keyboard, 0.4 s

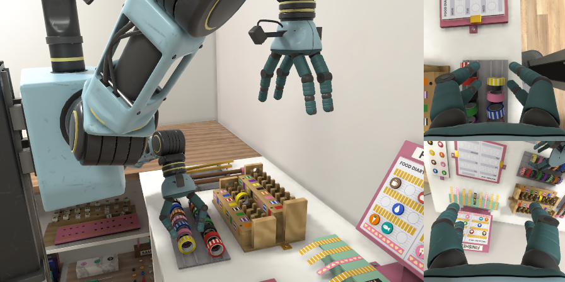R 142 116 603, 0 100 0, -47 0 88, 112, tips 19 -66 131, 19 66 131, -19 66 131, -19 -66 131. L -74 452 723, 20 87 -46, -96 9 -25, 47, tips 19 32 131, 19 -31 131, -19 -32 131, -19 32 131. Base. Camera 532, -1 30 95, 100 3 0

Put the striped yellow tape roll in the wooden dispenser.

L> a1 f24 x9 thumb 0 -5 0 index 0 5 0 middle 0 6 0 ring 0 -5 0
